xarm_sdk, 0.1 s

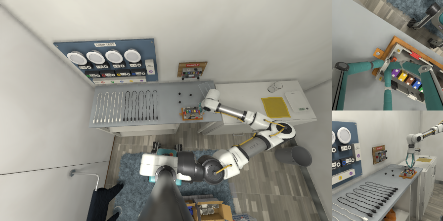R 485 -267 60, 1 -2 -100, -17 99 -2, 5, tips 0 -15 199, 4 3 198, -5 4 198. Base. Camera 105 3 1045, 34 4 -94, 10 -99 0
arm.set_servo_cartesian([485.4, -266.9, 60.3, -178.6, 0.2, -170.4])
arm.set_gripper_position(23)
arm.move_thumb(0.0, -14.7, 198.9)
arm.move_index(3.9, 3.5, 198.2)
arm.move_middle(-5.4, 3.6, 197.9)
base.move(0.0, 0.0, 0.0)

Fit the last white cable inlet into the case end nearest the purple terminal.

arm.set_servo_cartesian([485.1, -266.4, 52.9, -178.8, 0.2, -170.1])
arm.set_gripper_position(0)
arm.move_thumb(0.0, -4.6, 196.0)
arm.move_index(-5.0, -4.4, 193.4)
arm.move_middle(2.6, -1.7, 194.2)
